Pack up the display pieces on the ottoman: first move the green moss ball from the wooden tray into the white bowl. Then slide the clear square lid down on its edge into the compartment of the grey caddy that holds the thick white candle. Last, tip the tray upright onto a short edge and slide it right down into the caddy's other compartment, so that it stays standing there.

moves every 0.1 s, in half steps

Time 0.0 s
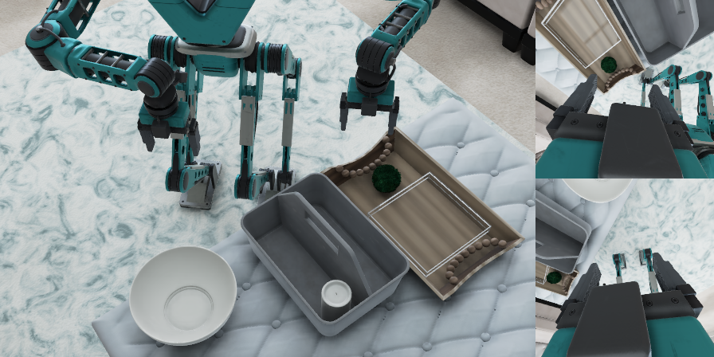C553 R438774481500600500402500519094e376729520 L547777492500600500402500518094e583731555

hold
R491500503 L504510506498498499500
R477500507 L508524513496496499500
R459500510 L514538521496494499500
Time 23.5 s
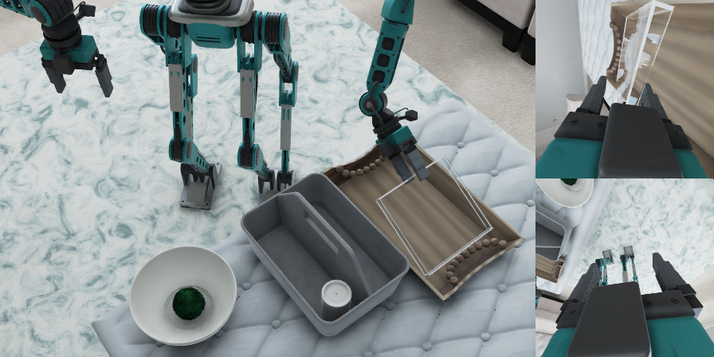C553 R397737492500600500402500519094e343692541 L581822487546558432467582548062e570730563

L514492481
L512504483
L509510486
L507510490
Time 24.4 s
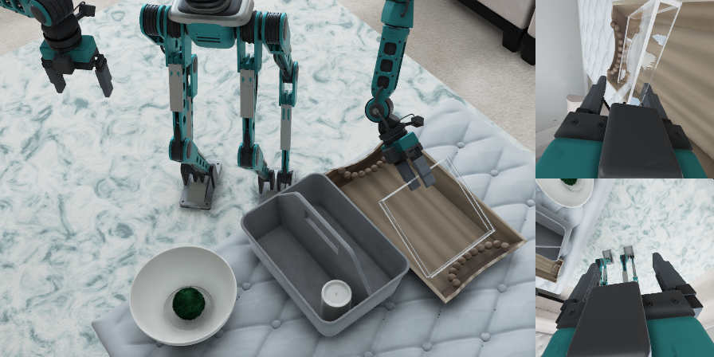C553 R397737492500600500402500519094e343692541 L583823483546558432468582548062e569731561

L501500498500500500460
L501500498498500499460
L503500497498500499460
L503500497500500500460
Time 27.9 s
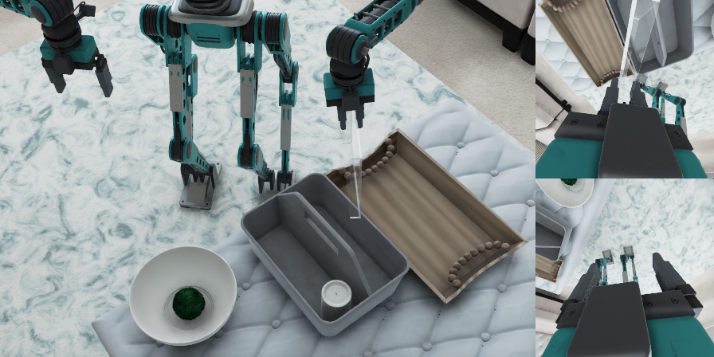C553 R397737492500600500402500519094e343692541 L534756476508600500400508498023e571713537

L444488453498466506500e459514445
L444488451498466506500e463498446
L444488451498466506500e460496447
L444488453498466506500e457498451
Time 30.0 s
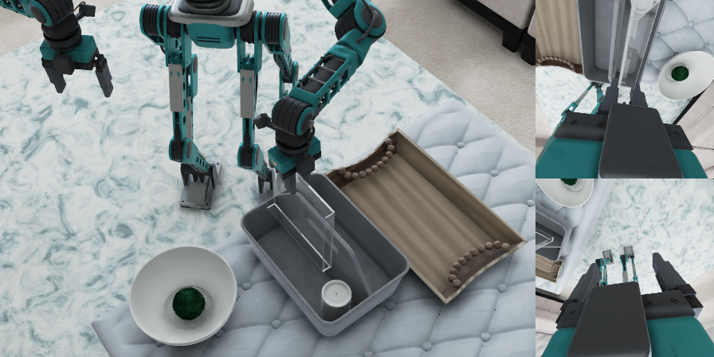C553 R397737492500600500402500519094e343692541 L505776451503600501417503444023e541723514

L500598500
L499590502
L500582500501500498500e475518500
L500566500e475512498
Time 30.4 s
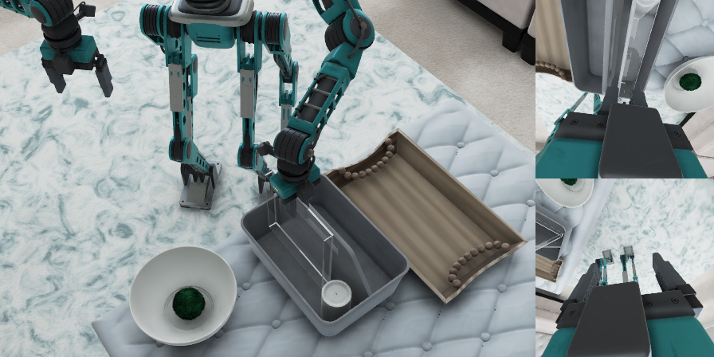C553 R397737492500600500402500519094e343692541 L505798451503600501417503444023e536729516

L500550500e479510500
L500536500
L499522502
L500508500
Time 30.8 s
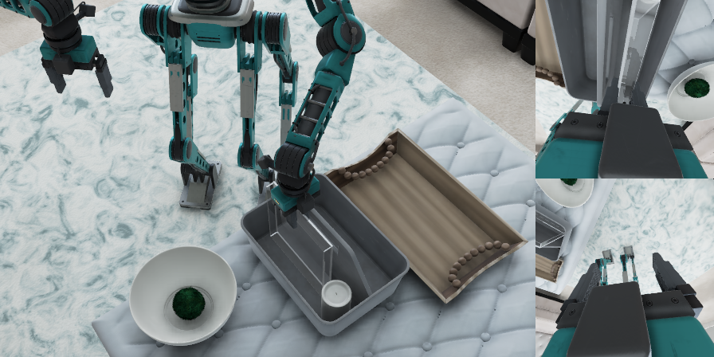C553 R397737492500600500402500519094e343692541 L505806451503600501417503444023e532731516

L500502500
L500498500
hold
hold
L500502500
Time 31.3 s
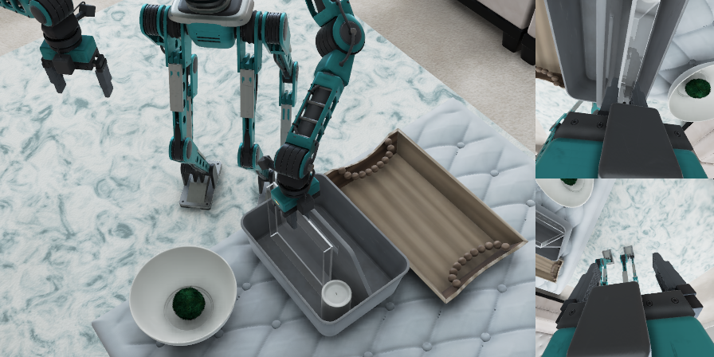C553 R397737492500600500402500519094e343692541 L505807451503600501417503444023e532731516

L500508500
L500510500
L500510500
L500510500
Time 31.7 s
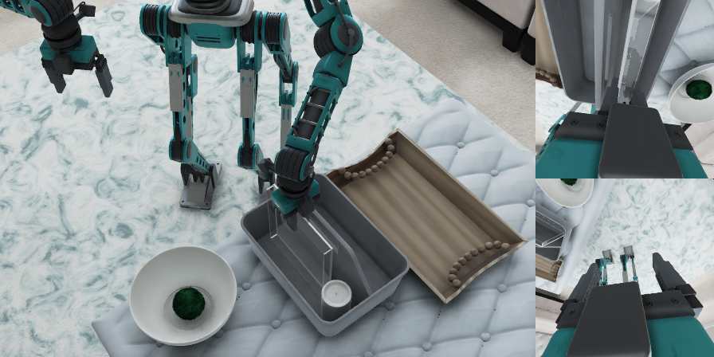C553 R397737492500600500402500519094e343692541 L505809451503600501417503444023e531732515

L500512500
L500500500
hold
hold
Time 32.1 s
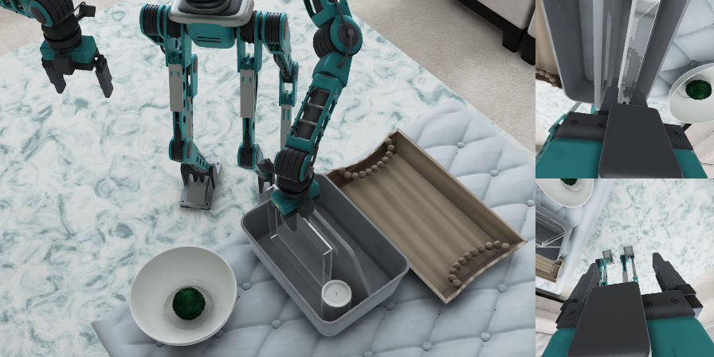C553 R397737492500600500402500519094e343692541 L505809451503600501417503444023e531732515

hold
hold
hold
L501500503500500500510
hold
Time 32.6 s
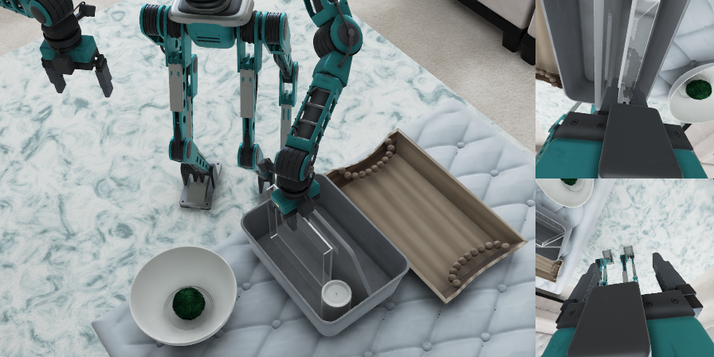C553 R397737492500600500402500519094e343692541 L505809451503600501417503444024e531732516

hold
hold
L500496500
L500486500
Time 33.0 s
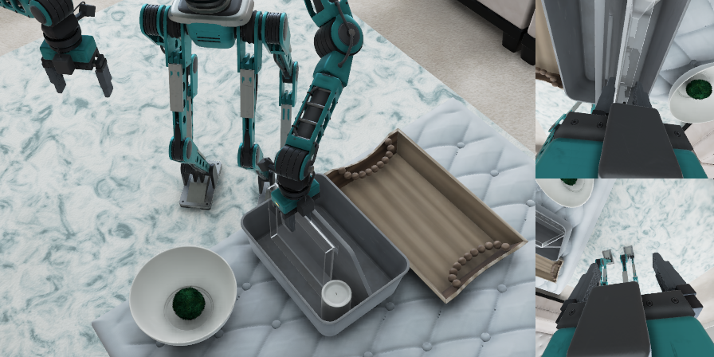C553 R397737492500600500402500519094e343692541 L505808452503600501417503444033e531732516

L501474498
L501458498
L500442500
L501426503500502500500
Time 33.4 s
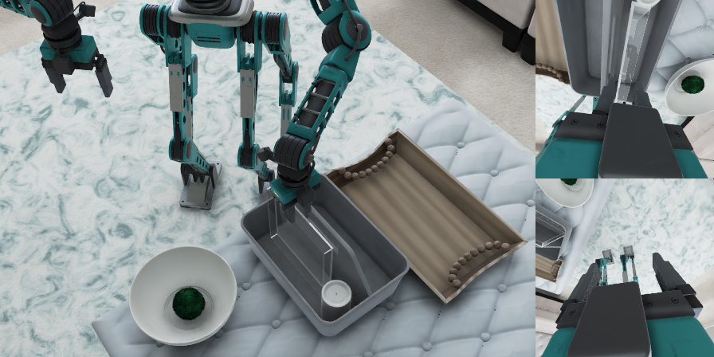C553 R397737492500600500402500519094e343692541 L505797451503600501417503444033e535730516

L506424513499508497500
L521450534496518492500
L533478555495528490500
L538498565495534490500
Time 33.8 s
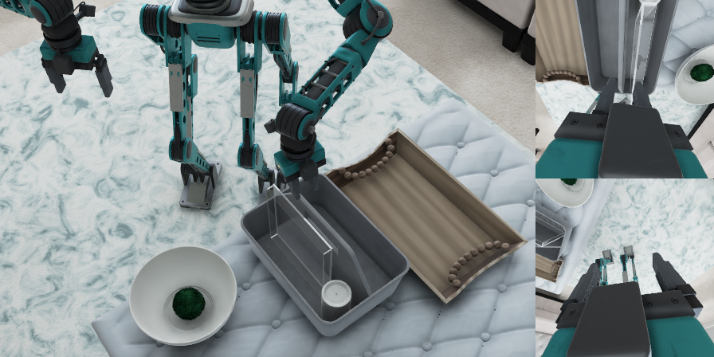C553 R397737492500600500402500519094e343692541 L511788460509600496409506458033e547727521

L536506564495534488500
L537508562495534488500e560480542
L537508562493534489500
L537508562493534489500
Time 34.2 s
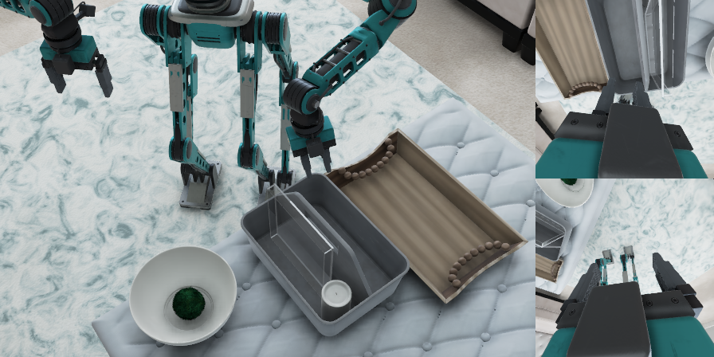C553 R397737492500600500402500519094e343692541 L519789474515598488402513483033e561723531

L537510562495534488500
L537512562495534488500
L536518566493534489500
L535526568493534489500
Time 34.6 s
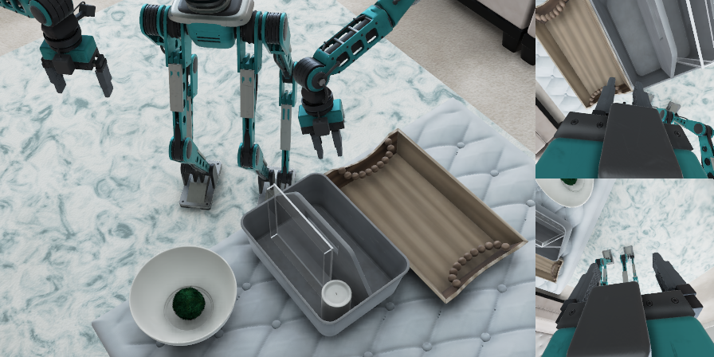C553 R397737492500600500402500519094e343692541 L527793489519596478403522508033e571717541

L534534570494534487500
L534536570494534487500
L532536571493534489500
L532538571493534489500
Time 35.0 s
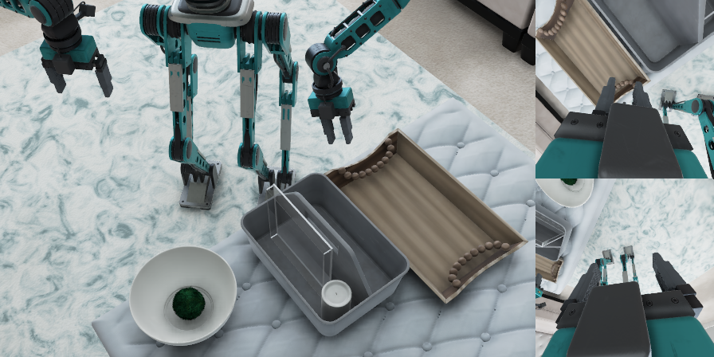C553 R397737492500600500402500519094e343692541 L535801504520592467411531532033e578710550

L534538570494532487500
L534536570494532487500
L532536571493534489500
L532536571493534489500
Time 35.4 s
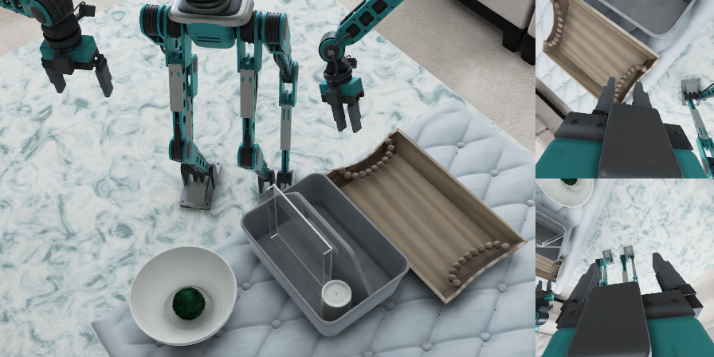C553 R397737492500600500402500519094e343692541 L542809520519588457425541552033e580707555

L534542565494534487500
L531560554493532489500
L527578540494528492500
L525584527496524492500e480556510
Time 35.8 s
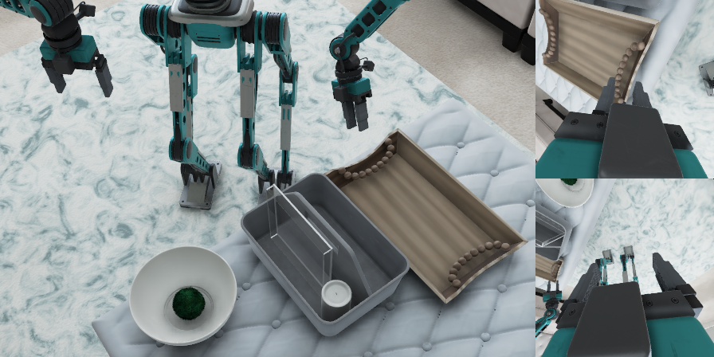C553 R397737492500600500402500519094e343692541 L549824531515585449442549565033e579712560

L520580517496520492500
L514568509496514494500
L511554510499510496500
L509538505499508497500
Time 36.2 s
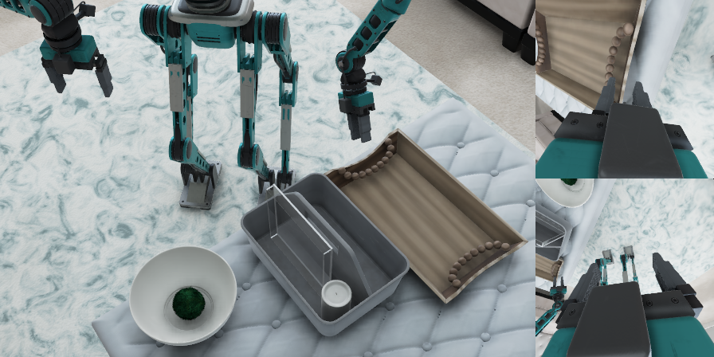C553 R397737492500600500402500519094e343692541 L552838534512583446451552570033e574723562

L508524502499506497500
L503512503
hold
hold
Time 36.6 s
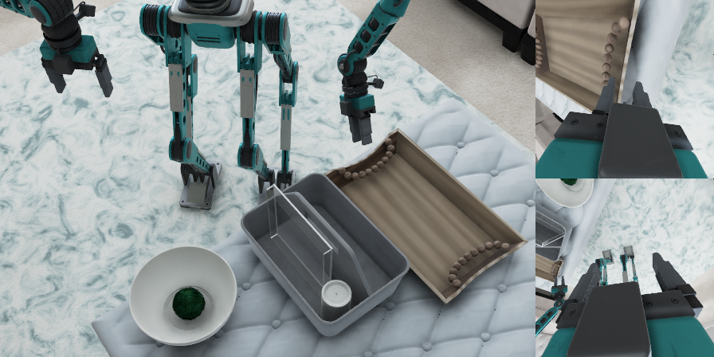C553 R397737492500600500402500519094e343692541 L553840534512583445453553570033e573726563

L501510490500500500495
L504522482
L505534477
L507540473
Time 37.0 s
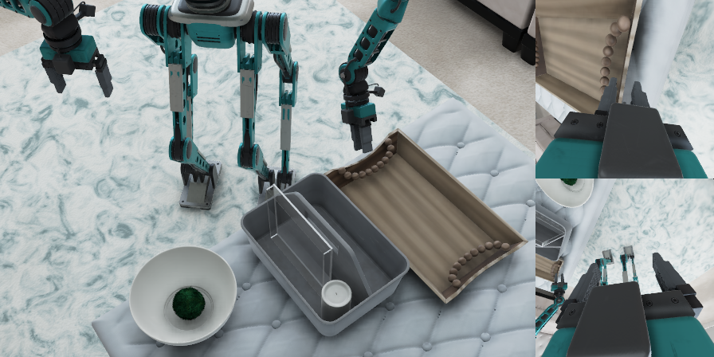C553 R397737492500600500402500519094e343692541 L553846530512583445453553570028e570730563

L504536474
L503530478500498500500
L502522486
L503516490
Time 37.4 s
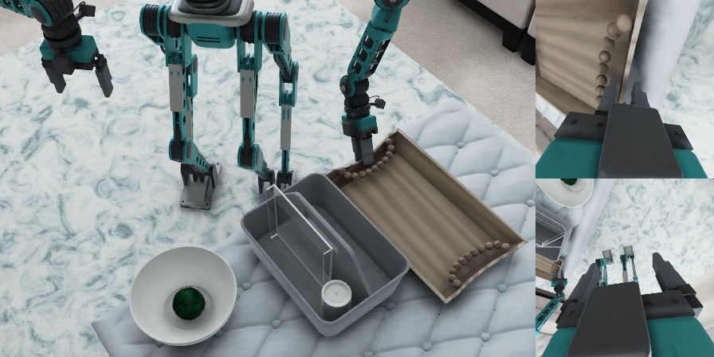C553 R397737492500600500402500519094e343692541 L554852526512583445452553570028e566735562

hold
hold
hold
L500500500500500500471
hold
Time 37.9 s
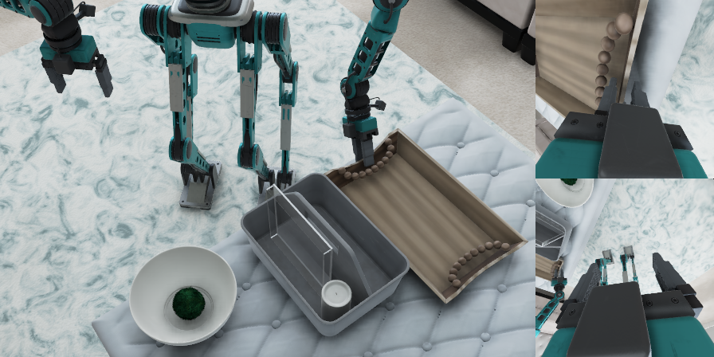C553 R397737492500600500402500519094e343692541 L554853525512583445452553570028e565736562

hold
hold
hold
hold
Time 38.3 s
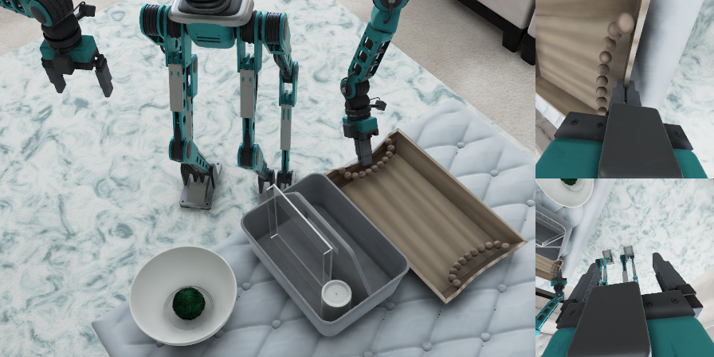C553 R397737492500600500402500519094e343692541 L555853525513582445452554570007e565736562

hold
hold
L499486504505500504500
L498470506508500507500
L503452505512500508500
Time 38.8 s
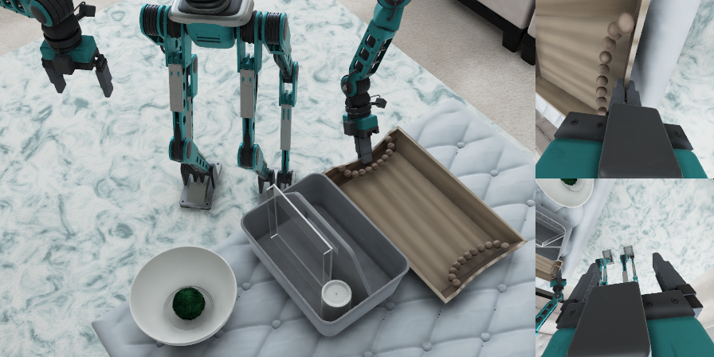C553 R397737492500600500402500519094e343692541 L554850526511584447452551571007e568733561

L502436507515500511500
L501418509519500512500
L501408511520500515500
L501402511522500517500
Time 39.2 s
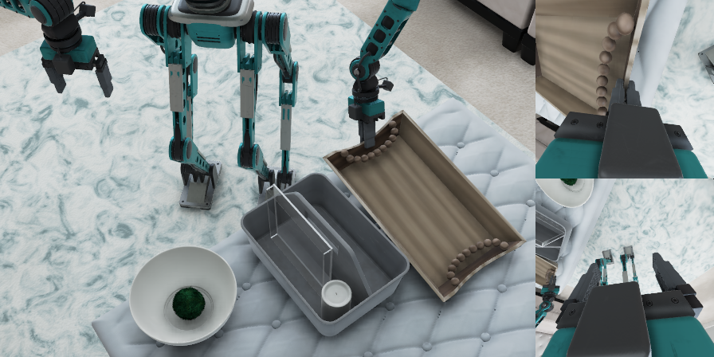C553 R397737492500600500402500519094e343692541 L555833527503591459448537577008e578714558

L501402511524498518500
L500406515524498516500
L500412515522498516500
L498422512520498515500
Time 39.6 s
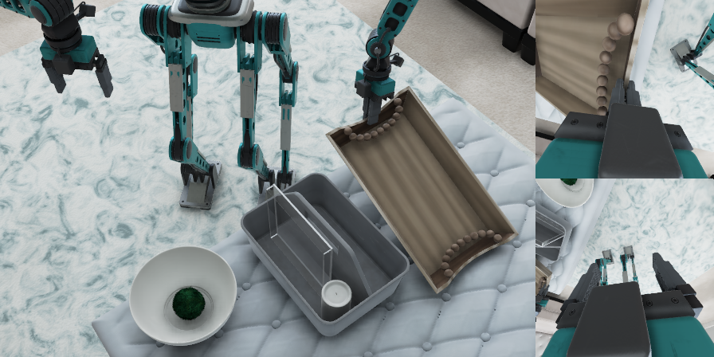C553 R397737492500600500402500519094e343692541 L555812530492597476445516582007e583690556

L498434508517498514500
L499442508515498511500
L499444508515498511500e484432463
L498448506515498511500
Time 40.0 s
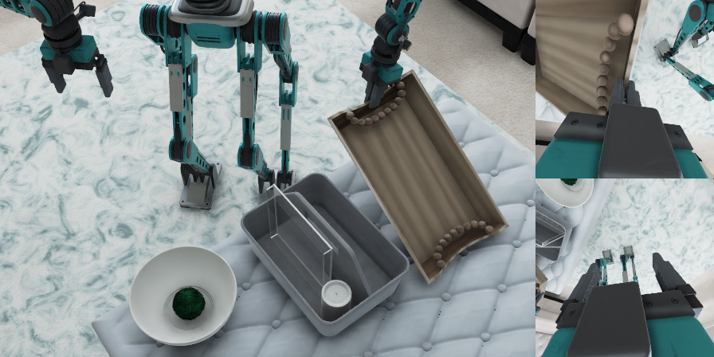C553 R397737492500600500402500519094e343692541 L555799532483598488444501583007e582675554

L496454505514496509500
L493456502512496508500
L492458504513498511500
L491454503515498511500e422458402
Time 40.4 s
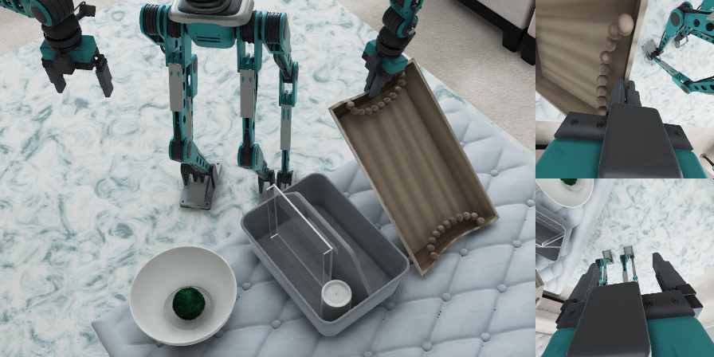C553 R397737492500600500402500519094e343692541 L554789532477597497443489581007e571662534

L486438504520496515500e412456413
L480424504527494519500e402456418
L476424503531490522500e419466445
L476432496529486522500e446474472
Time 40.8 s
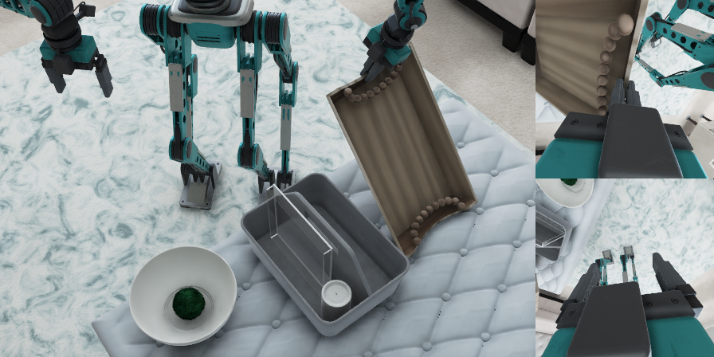C553 R397737492500600500402500519094e343692541 L550774532464592512441467574008e552652519

L477438493524484522500e470478490
L478442489522482522500e490480505
L483444486520478521500e502484513
L488446486520474521500e509488518
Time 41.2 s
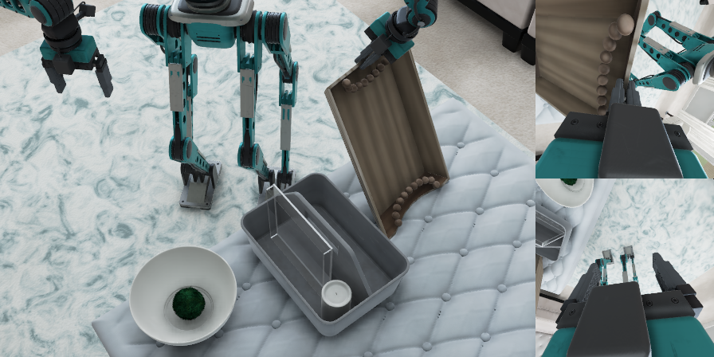C553 R397737492500600500402500519094e343692541 L546762530448583521439447559008e548647519

L492450480517470520500e517488524
L495454477513470517500e522486530
L497454478510468516500e523486533
L497452470506468514500e523482539
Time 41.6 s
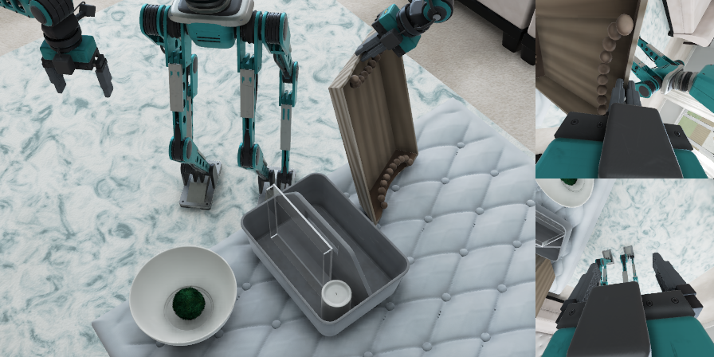C553 R397737492500600500402500519094e343692541 L545751526433573516436433537008e553644525

L497446451503468511500e519474546
L495440436499466508500e517470552
L496438427500466506500e519470559
L497438425500466506500e522476564
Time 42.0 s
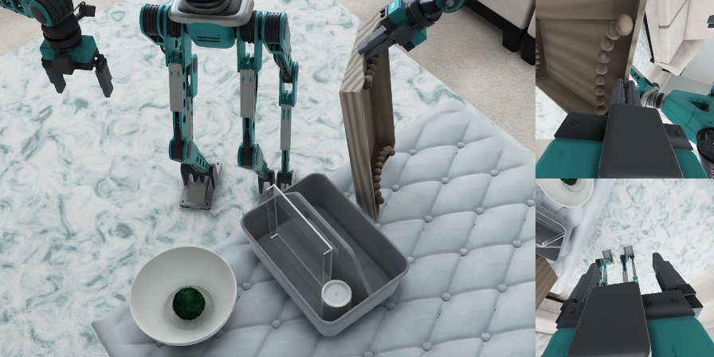C553 R397737492500600500402500519094e343692541 L544739512426567499434427518008e557638536

L497438425499466508500e522482564
L495436425499466508500e523488560
L493440424498464506500e522492557
L491446424498464506500e513492544
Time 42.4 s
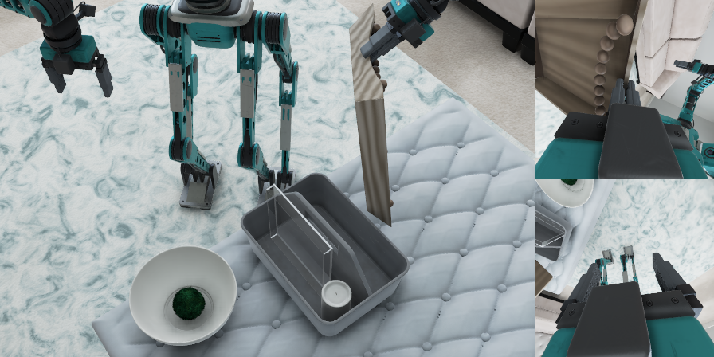C553 R397737492500600500402500519094e343692541 L543727496426564480435424499007e561635549

L480454424499464504500e505494531
L474460424497464501500e500494521
L471464428497466501500e500494515
L471466428498466499500e495494503
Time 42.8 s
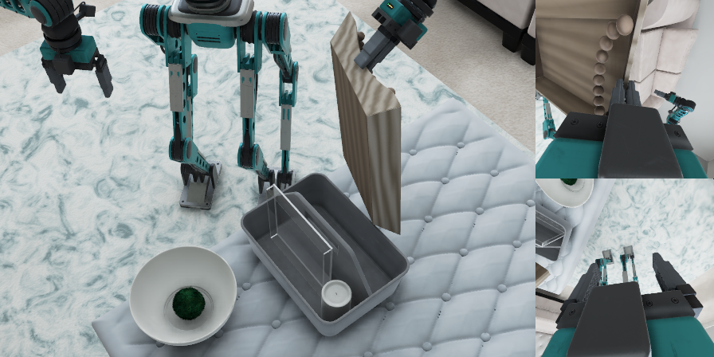C553 R397737492500600500402500519094e343692541 L538718479433563460439423482007e561633553

L469474425500466500500
L469480425500470500500
L471488434500476500500
L478494445499482497500
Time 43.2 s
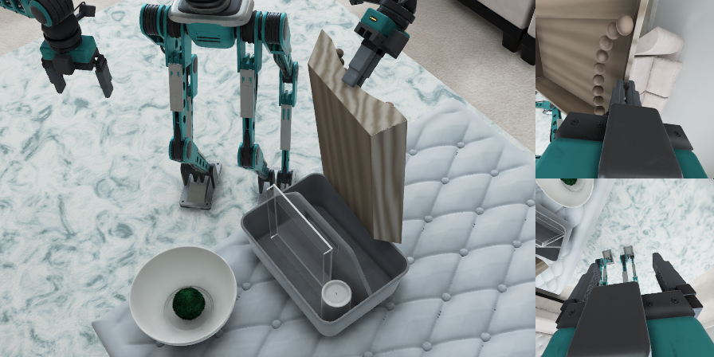C553 R397737492500600500402500519094e343692541 L531714462445563445445423468007e558632549

L484498459501488498500
L488498473501492498500
L494498487
hold
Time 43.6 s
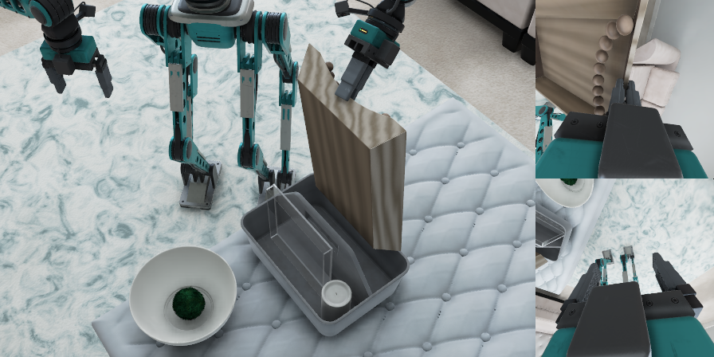C553 R397737492500600500402500519094e343692541 L528714456449564442446424464007e556632544

hold
L491496495501498498500
L479494487
L465492478499498497500
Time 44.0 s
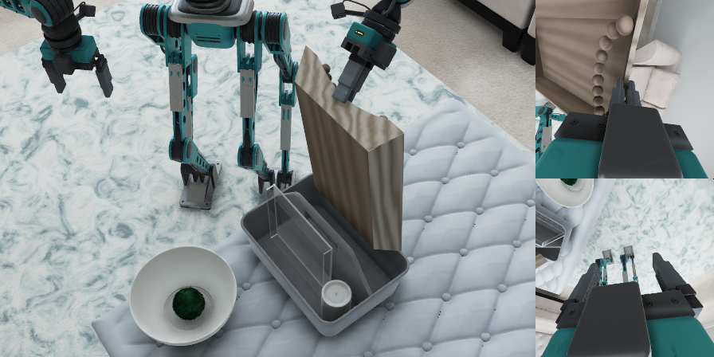C553 R397737492500600500402500519094e343692541 L526714454451565442446425463007e554632543

L456496473501498498500
L454520473501500496500
L460546475502500494500
L478570484502500494500
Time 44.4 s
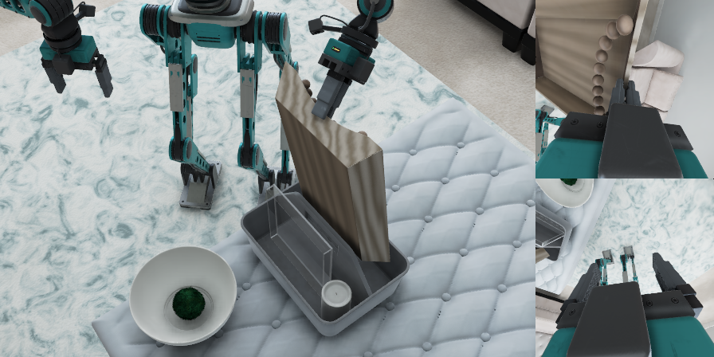C553 R397737492500600500402500519094e343692541 L516720448453566442444427462007e552635534

L494584498503500497500
L506586508
L511576510
L511560510
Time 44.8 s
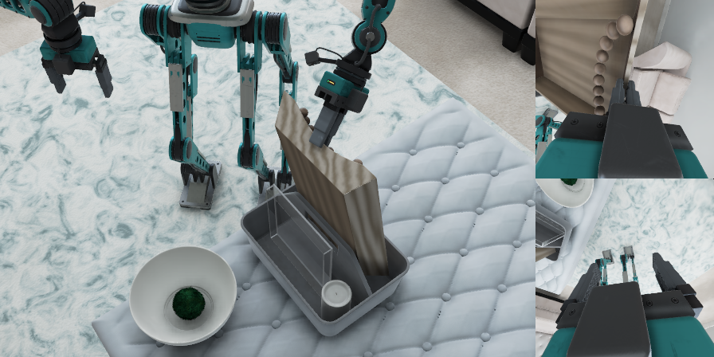C553 R397737492500600500402500519094e343692541 L516739448455568442443428461007e561650529

L508546509
L504530508
L503518505
L503506503
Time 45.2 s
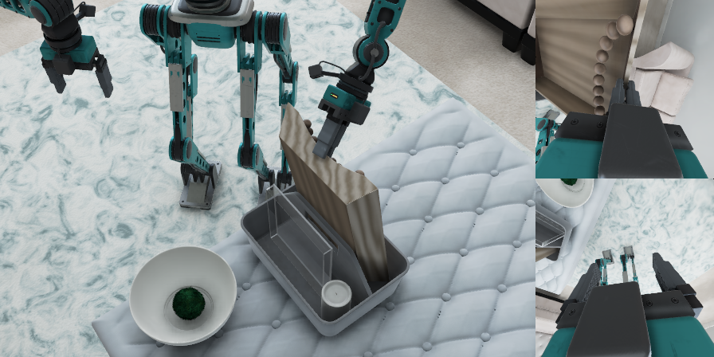C553 R397737492500600500402500519094e343692541 L518747449454568442443428461007e565658528

hold
hold
hold
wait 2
L497496501
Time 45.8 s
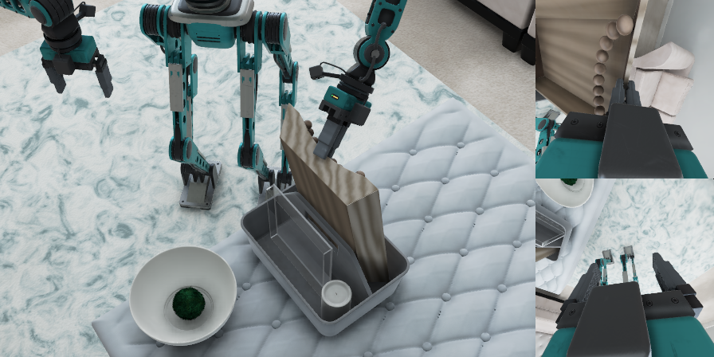C553 R397737492500600500402500519094e343692541 L518747449454568443443428461007e565658528

hold
L497496501
hold
L499494502
hold
L499500502
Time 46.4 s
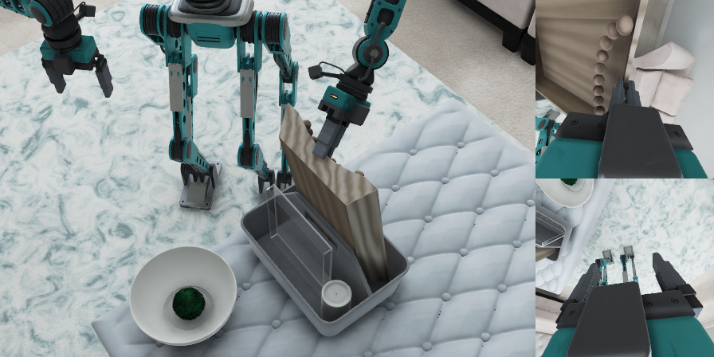C553 R397737492500600500402500519094e343692541 L517747449454568443443428460007e565658528

L501506503
L503508503
L501506503
L501506503
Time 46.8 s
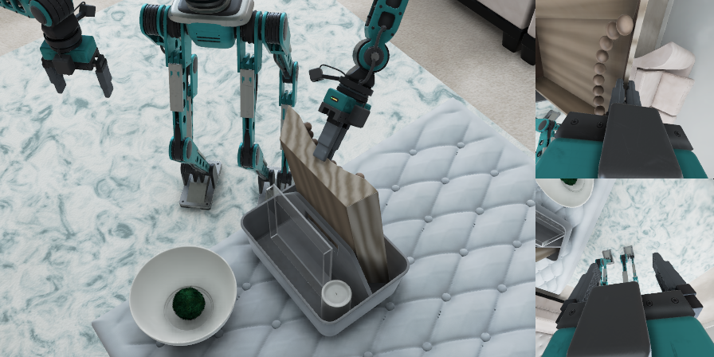C553 R397737492500600500402500519094e343692541 L518749449454568442443428461007e566661528

L501508503
L500496500
L501496503
hold
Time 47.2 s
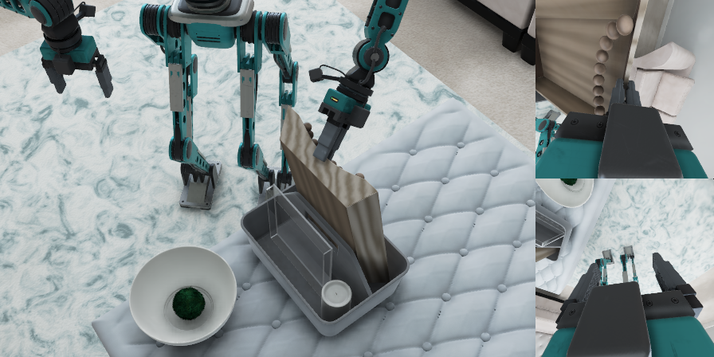C553 R397737492500600500402500519094e343692541 L518749449454568443443428461007e566660528

hold
hold
hold
L498500499500500500518
hold
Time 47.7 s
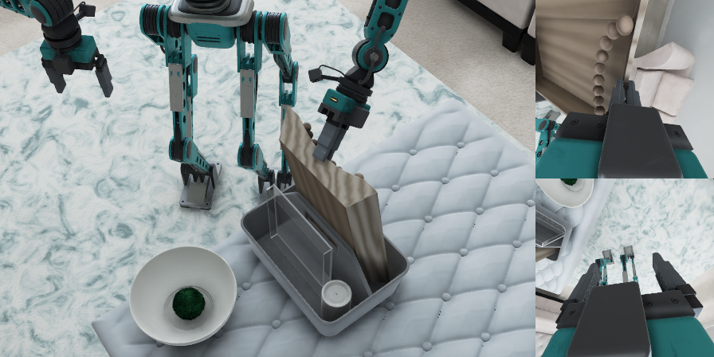C553 R397737492500600500402500519094e343692541 L517749449454568443442428461007e566661528

hold
hold
hold
hold
hold
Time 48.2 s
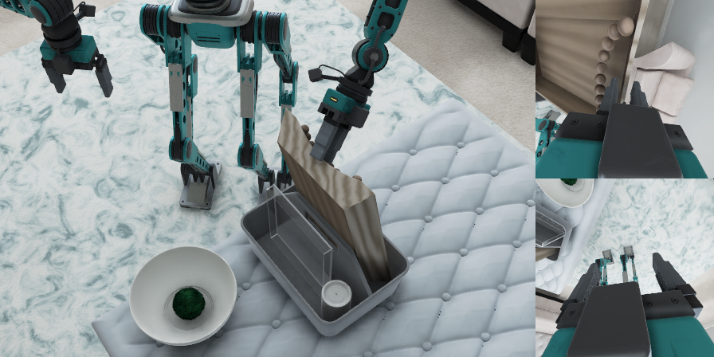C553 R397737492500600500402500519094e343692541 L517749449454568443443428461025e566660528

L504494506
L509488511
L515476519
L522466528
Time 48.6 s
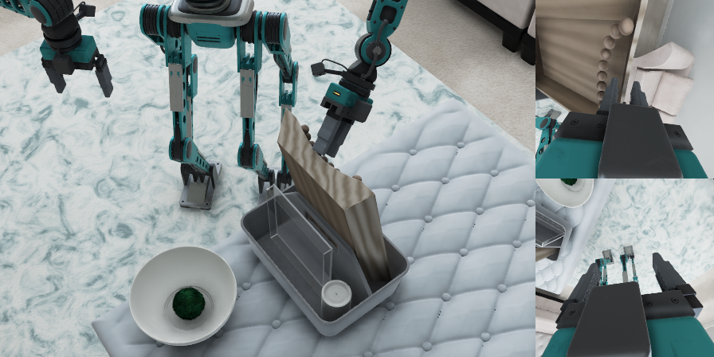C553 R397737492500600500402500519094e343692541 L519746452454568443443428461025e567657531

L527456540
L528448551
L525446552
L521452547
